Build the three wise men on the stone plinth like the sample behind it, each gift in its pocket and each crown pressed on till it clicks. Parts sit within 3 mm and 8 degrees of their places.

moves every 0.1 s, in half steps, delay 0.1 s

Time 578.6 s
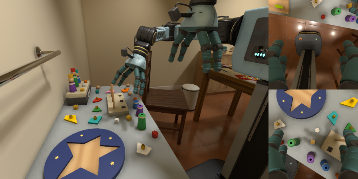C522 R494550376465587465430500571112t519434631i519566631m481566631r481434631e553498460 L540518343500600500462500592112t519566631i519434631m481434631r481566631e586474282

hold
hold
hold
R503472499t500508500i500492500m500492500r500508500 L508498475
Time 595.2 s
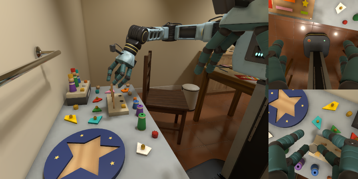C522 R481547386455584469443500582034t519475631i519526631m481516633r481483633e555499462 L547518309500600500462500592112t519566631i519434631m481434631r481566631e601477256

R508524609496548507500
R507554602498546508500
R508586581499536506500
R506610557500526504500
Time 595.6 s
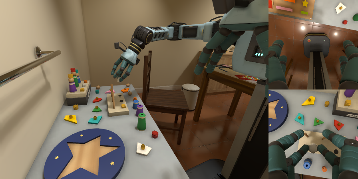C522 R481547401446581478463500593034t519475631i519526631m481516633r481483633e565498469 L547518309500600500462500592112t519566631i519434631m481434631r481566631e601477256

R505618531501516503500
R505610515
R504590505
R504568500
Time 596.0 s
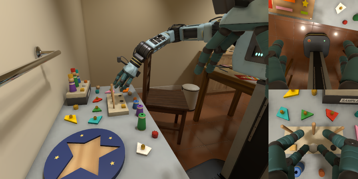C522 R482566411442580487477500597034t519475631i519526631m481516633r481483633e566500470 L547518309500600500462500592112t519566631i519434631m481434631r481566631e601477256

R504548500
R503530499
R503516499
R503506499
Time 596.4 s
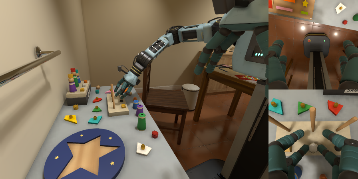C522 R482576411441580487478500598034t519475631i519526631m481516633r481483633e564502469 L547518309500600500462500592112t519566631i519434631m481434631r481566631e601477256

hold
hold
hold
R503502499
R503506499
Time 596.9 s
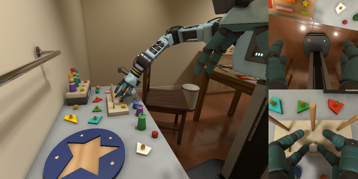C522 R482577411441580487478500597034t519475631i519526631m481516633r481483633e564502469 L547518309500600500462500592112t519566631i519434631m481434631r481566631e601477256

R504510498
R504508498
R505506499
R506502501
